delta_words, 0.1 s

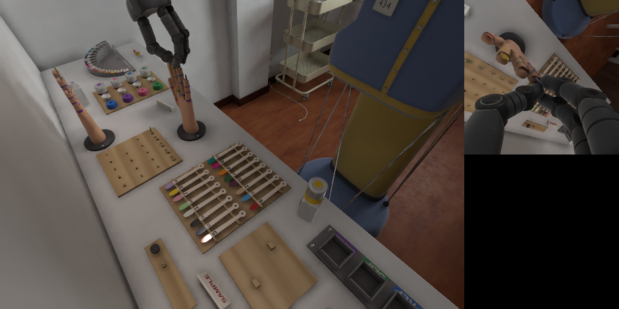R -166 304 614, 33 92 -22, 90 -37 -22, 0, tips 0 -8 176, 15 8 178, -15 5 177. Base. Camera 1365, -4 75 66, 100 5 0

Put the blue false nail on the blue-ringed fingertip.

R left 1 up 4 near 1t500496500i500504500m500504500 B500500500
